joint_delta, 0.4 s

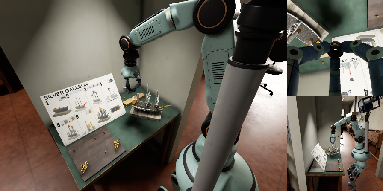R joints -10 9 105 -1 59 -38, 429 81 272, 0 1 -100, 66 75 1, 19, tips 0 -17 146, 16 9 146, -15 8 146. Torso joints 285. Base. Camera -75 465 705, 58 -56 -60, -67 -74 5

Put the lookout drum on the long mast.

R625492459512550354485t500508496i490494495m510494495
